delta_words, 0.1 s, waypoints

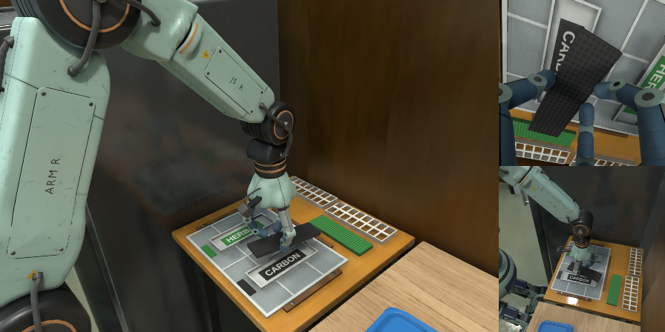R 20 471 598, 1 100 1, -43 -1 90, 38, tips 0 -40 146, 16 15 144, -14 15 144. Base. Camera 1332, -3 46 89, 100 7 0

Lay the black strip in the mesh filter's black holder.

R left 6 down 14 near 31 tipnear 1 ccw 10 close 14t500514497i496492497m503491497 B500500500
